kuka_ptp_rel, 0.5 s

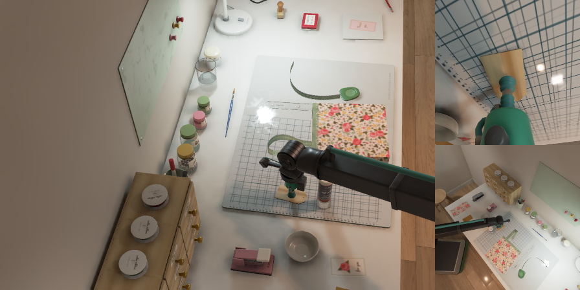R joints -20 76 199 189 0 -77 163, 842 290 7, 0 0 -100, 60 -80 0, 0. Torso joints 663. Camera 23 951 1502, 57 -30 -76, -55 -83 -8

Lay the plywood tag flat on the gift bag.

PTP_REL {A1 -0.04, A2 1.48, A3 -12.0, A4 -11.9, A5 -0.18, A6 4.05, A7 0.07}
